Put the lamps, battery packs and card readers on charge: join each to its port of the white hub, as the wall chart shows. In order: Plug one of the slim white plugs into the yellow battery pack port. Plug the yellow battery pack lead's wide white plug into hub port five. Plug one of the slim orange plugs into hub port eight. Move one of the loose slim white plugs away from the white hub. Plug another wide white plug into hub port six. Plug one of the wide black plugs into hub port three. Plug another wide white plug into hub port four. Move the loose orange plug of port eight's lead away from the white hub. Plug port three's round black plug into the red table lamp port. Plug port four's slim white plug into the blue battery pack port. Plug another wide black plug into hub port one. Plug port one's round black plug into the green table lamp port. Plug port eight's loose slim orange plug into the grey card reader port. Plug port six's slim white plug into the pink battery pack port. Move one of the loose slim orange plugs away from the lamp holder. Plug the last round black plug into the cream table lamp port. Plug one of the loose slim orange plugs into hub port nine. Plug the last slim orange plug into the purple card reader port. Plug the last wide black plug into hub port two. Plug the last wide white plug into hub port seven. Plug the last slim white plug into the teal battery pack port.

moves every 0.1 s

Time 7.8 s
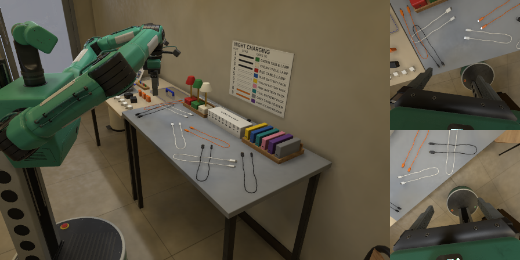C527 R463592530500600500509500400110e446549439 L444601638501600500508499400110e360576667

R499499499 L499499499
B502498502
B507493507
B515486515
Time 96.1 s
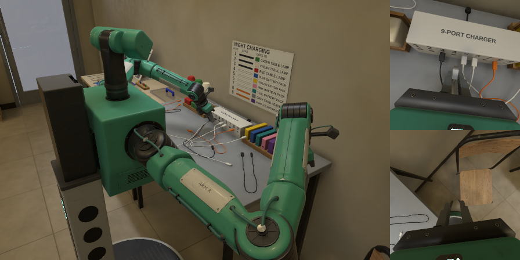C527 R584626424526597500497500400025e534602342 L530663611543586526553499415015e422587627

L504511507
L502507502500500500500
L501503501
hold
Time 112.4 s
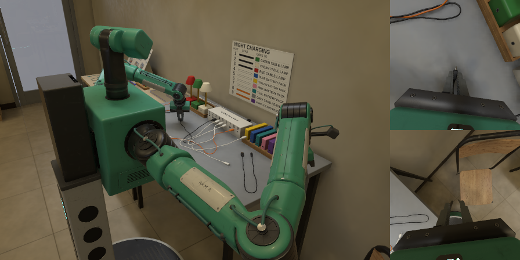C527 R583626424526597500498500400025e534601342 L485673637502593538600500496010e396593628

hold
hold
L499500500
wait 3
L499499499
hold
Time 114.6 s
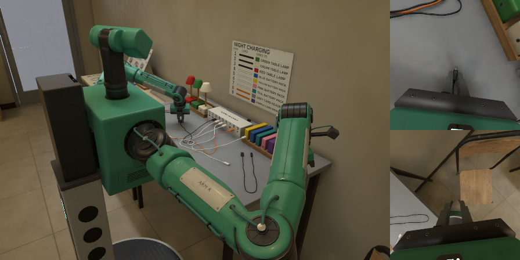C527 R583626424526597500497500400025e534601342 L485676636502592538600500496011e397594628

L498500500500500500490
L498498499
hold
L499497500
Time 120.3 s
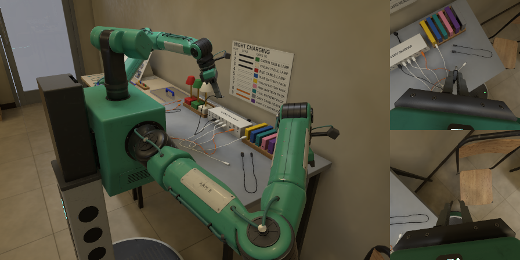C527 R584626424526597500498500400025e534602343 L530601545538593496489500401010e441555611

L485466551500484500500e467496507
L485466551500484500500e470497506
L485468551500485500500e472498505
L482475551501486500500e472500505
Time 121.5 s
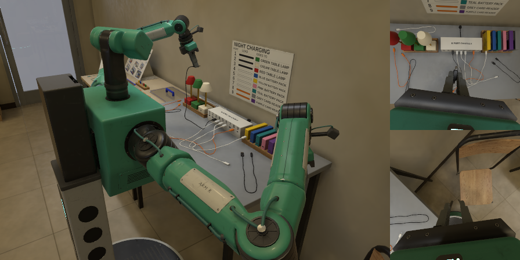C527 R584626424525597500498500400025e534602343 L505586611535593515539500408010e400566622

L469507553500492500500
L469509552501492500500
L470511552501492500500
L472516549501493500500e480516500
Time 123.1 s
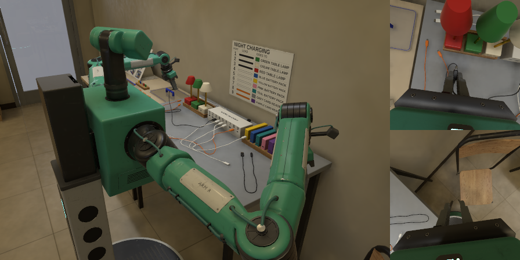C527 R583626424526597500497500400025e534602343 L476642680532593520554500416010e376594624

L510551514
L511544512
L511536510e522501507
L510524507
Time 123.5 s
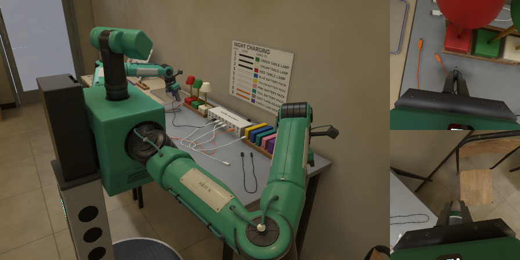C527 R583626424526597500498500400025e534602343 L480662686532593520554500416010e384596626

L508514504
L504507502
L502502501
L500500500
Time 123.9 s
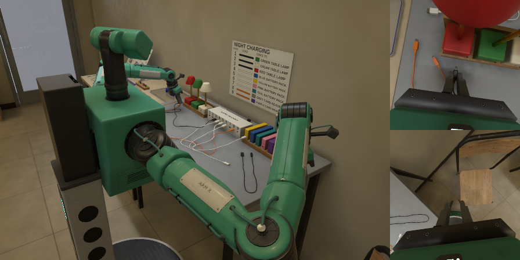C527 R583626424526597500498500400025e534602343 L483666688532593520554500416010e387597627

hold
hold
L499499499499500500500
hold
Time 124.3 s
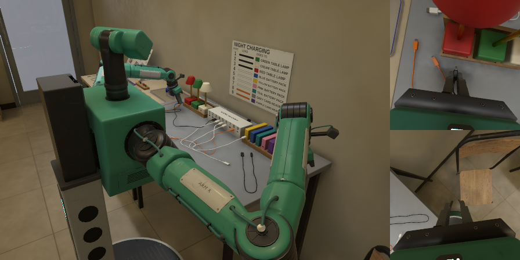C527 R583626424526597500497500400025e534602343 L483666688532593520554499416010e388597627

L501499501
L504501505
L507502508
L509503510
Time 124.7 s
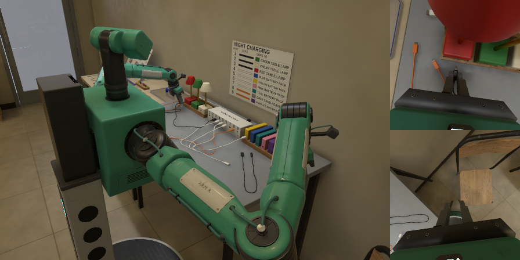C527 R583626424526597500497500400025e534602343 L485667690532593519554499416010e391597627

L509501509
L508500506
L507498505
L507499505
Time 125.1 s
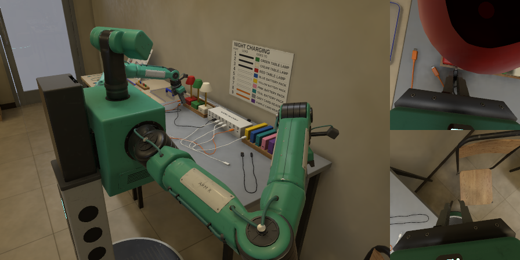C527 R583626424526597500498500400025e534602343 L488667693532593519554499416010e396597628

L508499505
L509499505
L509499506
L508499506
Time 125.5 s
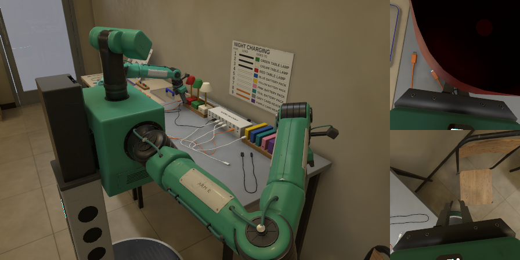C527 R583626424526597500498500400025e534602343 L490667694531593519554499416010e400597629

L505499504
hold
hold
L502499502
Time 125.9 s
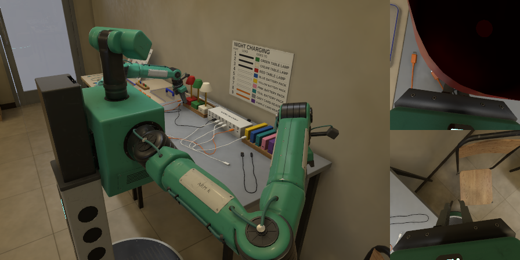C527 R583626424526597500498500400025e534602343 L490667694531593518554499416010e401597629

L500499500
L498499499
L498499498
hold
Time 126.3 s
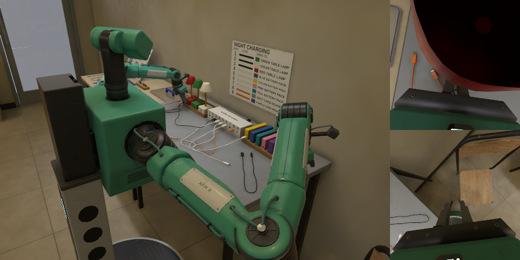C527 R584626424526597499497500400025e534602343 L490667694532593520554499416010e399597629

hold
L499499498499501500510
L499499498499501500507
hold
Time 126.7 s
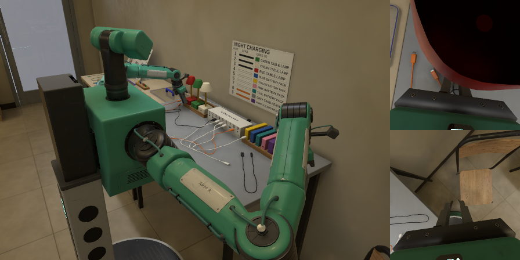C527 R583626424526597500497500400025e534602343 L490668694532593519553499415017e399598629

hold
L499498499
L498494499
L497490497e498493499
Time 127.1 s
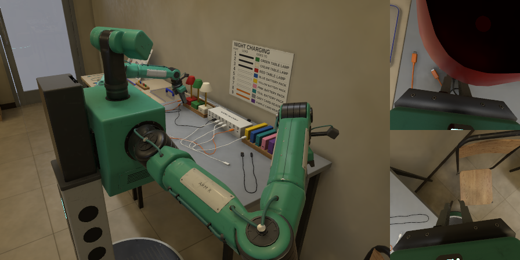C527 R583626424526597500497500400025e534602343 L489666694532593519553499415017e398597628

L497483491501501500500
L498479484501503500500
L503480471500506499500
L509484458500508499500
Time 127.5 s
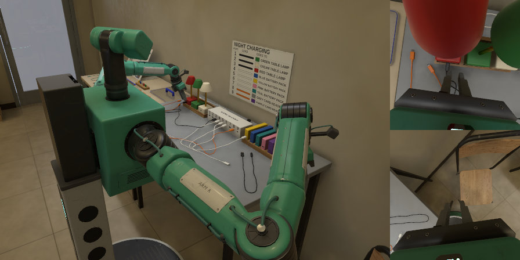C527 R583626424526597500497500400025e534602343 L490659685534592518548499412017e393594628

L515490447500511499500
L520495440501513499500e492497498
L522498436501514498500e496497499
L523499435500515498503e501497500
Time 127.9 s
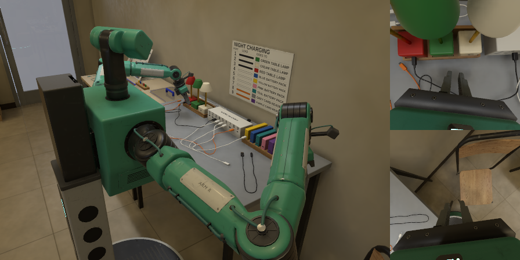C527 R584626424526597500497500400025e534602343 L497657660538592513531500405018e388594627

L522499435499515498500
L522499435500515498500
L523499434500514498500
L523499435500514499500e517493503
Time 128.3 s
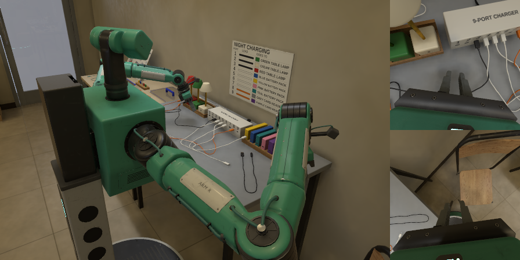C527 R583626424526597500497500400025e534602343 L506657633542591504511500401020e389593627

L522499435500515499500e523491503
L522499435500515498500e526492503
L522499435499514498500
L522499435499515498503
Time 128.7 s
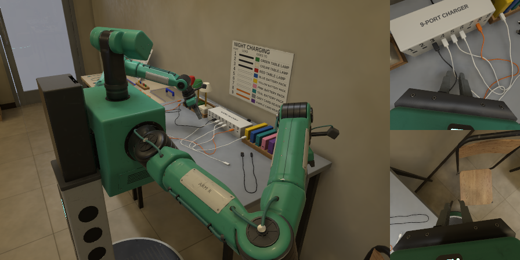C527 R583626424526597500497500400025e534602343 L515657605544590496491500400020e399590628

L522499435499515498500
L521499434499515498500e542492500
L521498435499514498500e545491498
L521498435500514498500e548492496
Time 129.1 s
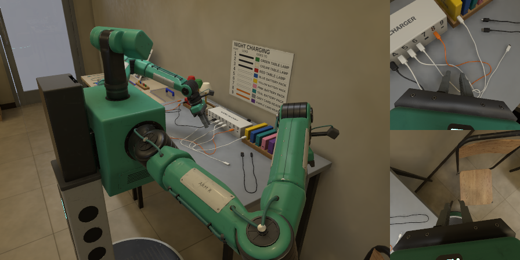C527 R584626424526597500497500400025e534602343 L523657578544589486470500405023e416587628

L521499435499514498500e550496494
L521499436499515498500e553496490
L521499437499515498500e554497487
L521499436499514498500e555499484
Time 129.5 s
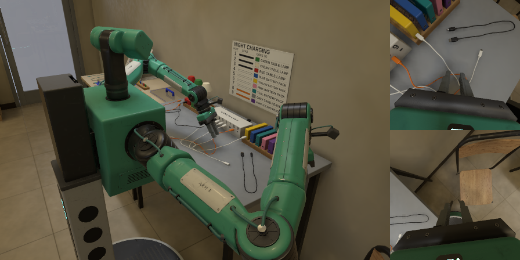C527 R584626424526597500497500400025e534602343 L532657551542588476450500413023e437585623

L520499437499514498500e554501481
L519501439499514498500e551501479
L516504448499512499500
L512508459499509499500
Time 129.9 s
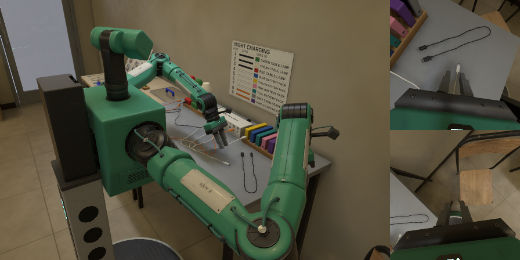C527 R584626424525597500497500400025e534602343 L539659527538587468436500423023e458585614

L507509475499505499500
L503510487499503499500
L500507495
hold
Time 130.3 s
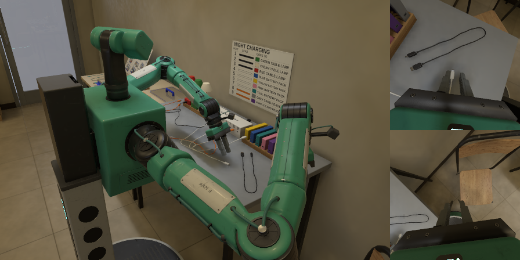C527 R584626424526597500498500400025e534602343 L540662521537586466433500426023e465589611

L499500500
hold
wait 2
L499506502500499500500
L499514503
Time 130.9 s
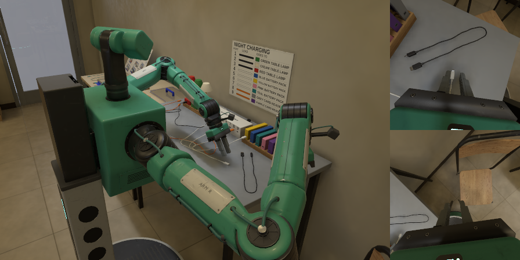C527 R584626424526597500497500400025e534602343 L541664521537586466433500426023e465589611

L499523503500499500500e504512499
L499527502500499500500e505513499
L499524501
L499517501
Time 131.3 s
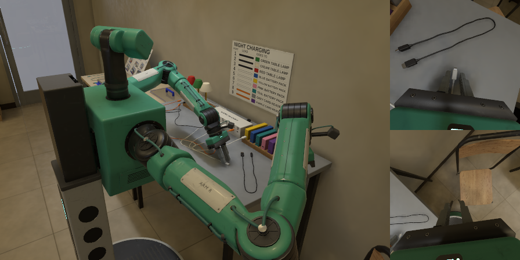C527 R584626424526597500497500400025e534601342 L541674522537587467434500425023e466594610

L499509500
L499504500
hold
hold
L498500500500499500497
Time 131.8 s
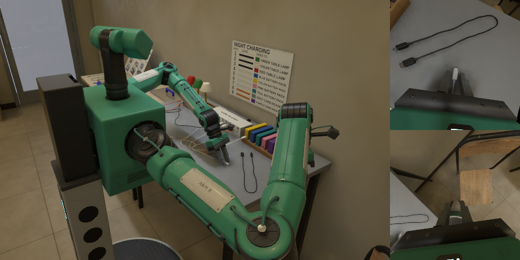C527 R584626424526597500497500400025e534601342 L541676522538586467434500425023e467596610

L498500500500499500477
hold
hold
hold
L498499500
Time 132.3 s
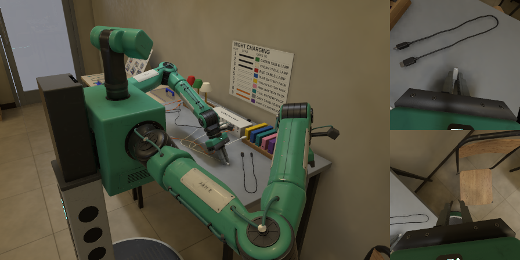C527 R584626424526597500497500400025e534601342 L541676522538586467435500424012e467596610

L498496500
L497490501
L497480503
L496473505500498500500
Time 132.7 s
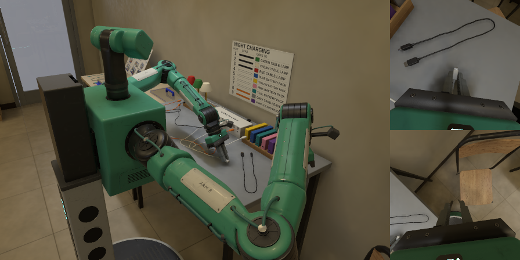C527 R584626424525597500497500400025e534601342 L540671523538587467435500424012e465594611

L499468508500494500500e491480503
L503468511500489500500e492480502
L510475518500482500500e495483500
L515483522500475500500
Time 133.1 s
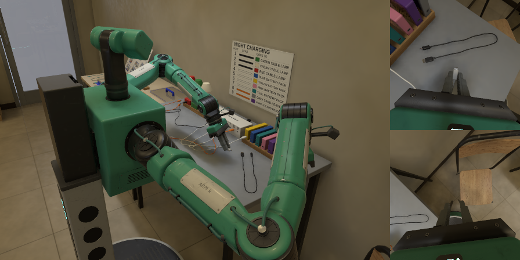C527 R584626424526597500497500400025e534602342 L543660529543587475451500413012e462586612

L519492526500470500500
L522496528500467500500
L523498528500466500500e514497490
L522498528501465499500
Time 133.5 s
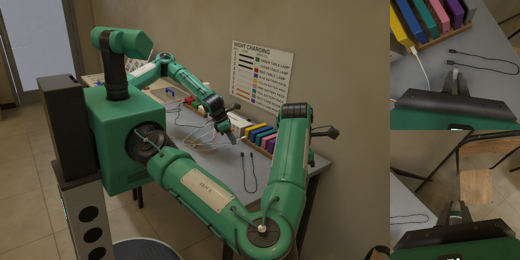C527 R584626424526597500497500400025e534602343 L553658540550587497496499400012e465585609

L521498529501465499500
L520500528500466500500
L519503525500470500500e519502486
L517507522500475500500
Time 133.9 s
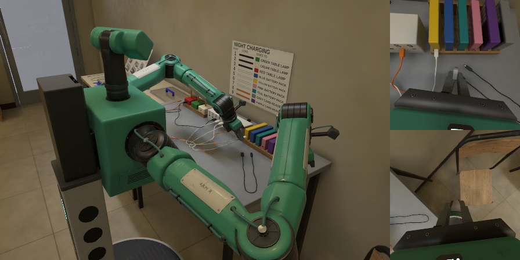C527 R584626424526597500497500400025e534602343 L562659550546587520541499409012e472585604

L514510518501483500500
L511513513500489500500
L508513509500495499500
L505511505
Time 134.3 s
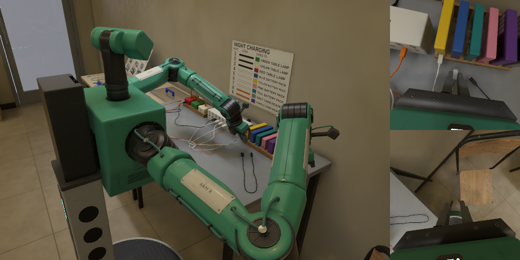C527 R584626424526597500497500400025e534602343 L567664556542587526553499415012e477589601

L502506502
L500502501500500500500
hold
L499500500
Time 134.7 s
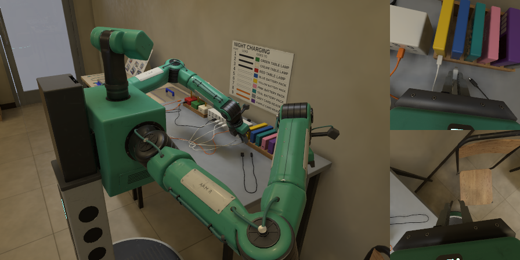C527 R584626424526597500497500400025e534602343 L567666556542587526553499415012e477590601

hold
hold
L501500504
L504502507
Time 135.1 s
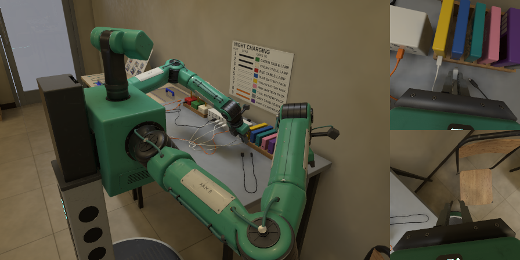C527 R584626424526597500497500400025e534602343 L568666557542587526553499415012e477590601

L506503509
L507502509e502500498
L506501508501500499500e502499498
L506499506
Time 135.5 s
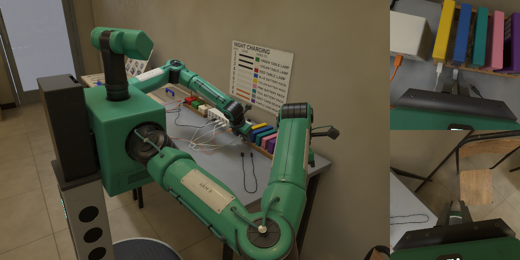C527 R584626424526597500497500400025e534602343 L571667560543586527553500415012e478591600

L506499505
L506499505
L506499506
L508499507
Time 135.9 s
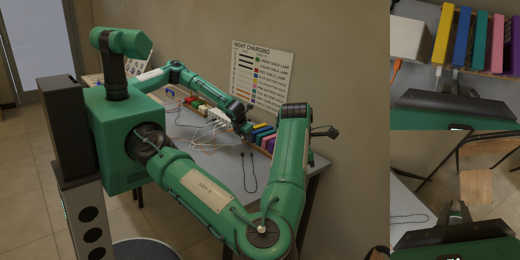C527 R583626424526597500497500400025e534602343 L573667561542587526553500415012e478591600

L508499507
L506499506
hold
hold
